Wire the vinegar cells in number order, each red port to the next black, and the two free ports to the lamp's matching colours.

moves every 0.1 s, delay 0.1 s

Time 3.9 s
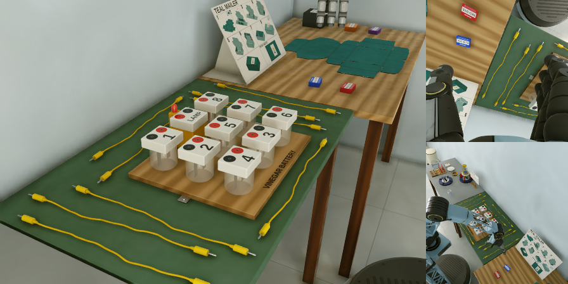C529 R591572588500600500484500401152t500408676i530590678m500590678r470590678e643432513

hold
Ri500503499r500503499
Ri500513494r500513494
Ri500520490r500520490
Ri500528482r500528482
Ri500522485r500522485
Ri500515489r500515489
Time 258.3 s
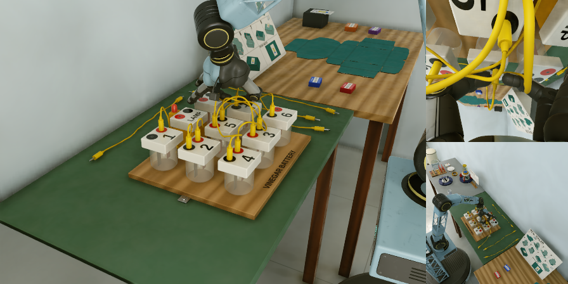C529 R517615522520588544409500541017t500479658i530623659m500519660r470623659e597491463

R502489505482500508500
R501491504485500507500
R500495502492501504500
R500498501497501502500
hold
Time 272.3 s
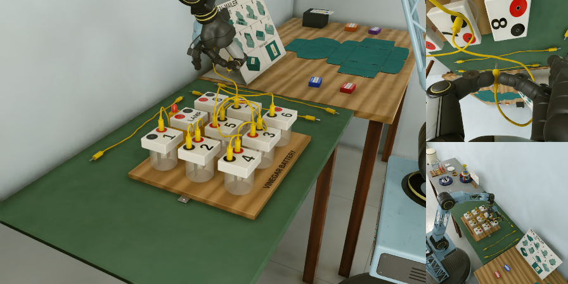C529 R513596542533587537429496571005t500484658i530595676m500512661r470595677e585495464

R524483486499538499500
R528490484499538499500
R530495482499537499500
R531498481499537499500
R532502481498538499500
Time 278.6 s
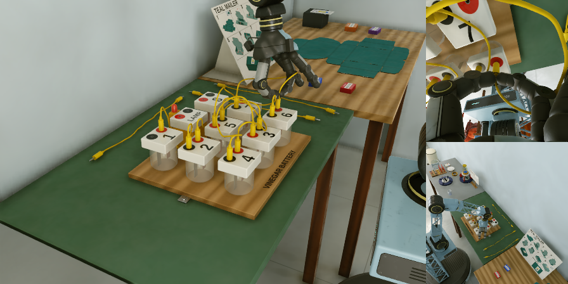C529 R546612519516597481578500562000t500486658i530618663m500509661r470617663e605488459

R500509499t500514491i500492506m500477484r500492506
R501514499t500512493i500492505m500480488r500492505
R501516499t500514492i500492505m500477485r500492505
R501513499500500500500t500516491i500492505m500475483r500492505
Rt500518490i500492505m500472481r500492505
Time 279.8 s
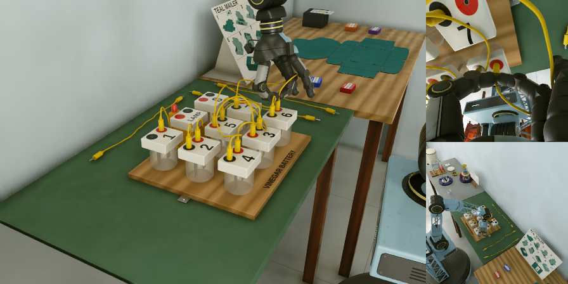C529 R546614519515597481578500563001t500486657i530597675m500510659r470595676e604489459

R501507499t500500498i500517490m500497496r500517491
R501505499t500492501i500526482m500509500r500520488
R501503499t500491501i500519487m500511501r500516489
R501500499t500490503i500513490m500513503r500514489
R501497500t500492503m500506502r500510492
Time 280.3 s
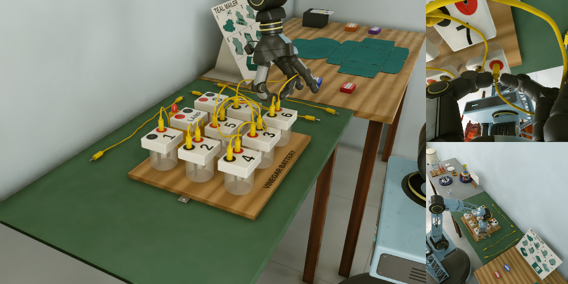C529 R546614519515597481578500562016t500479657i530622659m500519659r470617662e604489459

R500495500
R498492500m500499500r500504497
R494484500
R488477497500499500500t500499500
R479477489501496500500
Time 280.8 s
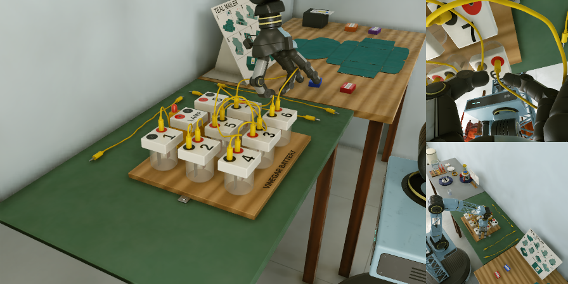C529 R544608518515597481578500563023t500475659i530625657m500520661r470625656e606488458

R476481486501490501500t500502499
R488487494502478502500t500503500
R502490505504467503500t500503499i500499500m500491493
R511493512504461503500m500486490
R515495515504459503500m500490493
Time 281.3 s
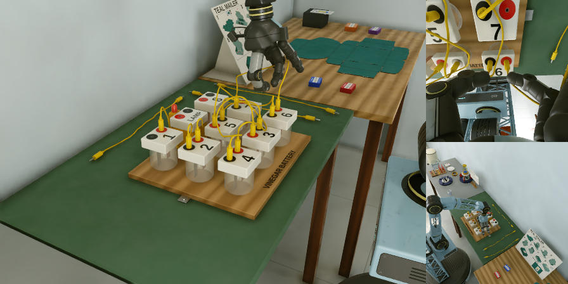C529 R540602518517598493544499590020t500477658i530624658m500520660r470625657e610487455

R517501517503460504500m500499499
R517501516503461505500i500501500m500502502
R517501515502461504500
R516500515502462504500
R516500515501463504500
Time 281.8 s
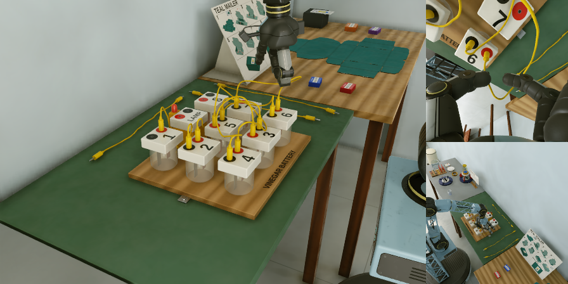C529 R548603525510599505480497598018t500478658i530626656m500519660r470625657e619486452

R516500514500465504500
R515501514500466503500
R514500513500467503500
R514500513499468503500
R514500513499469502500
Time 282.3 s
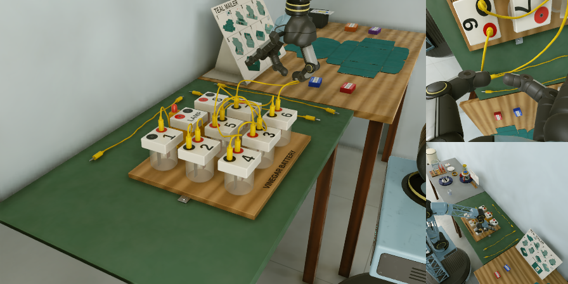C529 R556603533498600507423494563019t500478658i530625657m500520660r470625657e627486449

R514500513499469502500
R513500512499469502500
R513500513499470501500
R513500513500470501500
R513500513500469501500
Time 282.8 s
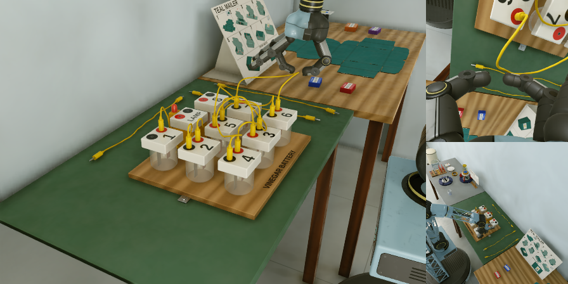C529 R563603540492600503401492512019t500478658i530625657m500520660r470625657e627486451

R514501513499468501500
R514501513499468501500
R514501513499468501500
R514501513500468501500
R513504514500467500500
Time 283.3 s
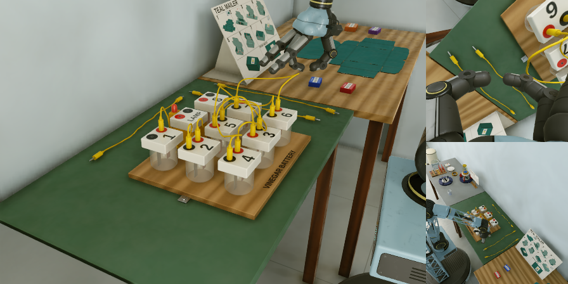C529 R570603546490599497408489461019t500478658i530625657m500520660r470625657e624486454

R514506514499467500500
R515514514499467500500
R514524513499468500500
R512535511500473500500
R506548507500485500500e469508524
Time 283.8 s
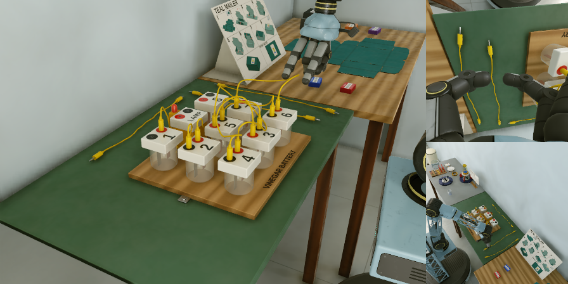C529 R577611553493599490446488417019t500478658i530625657m500520660r470625657e614487462

R502553502500495500500
R500545500
R501530500
R501513500501500500500
R500504499
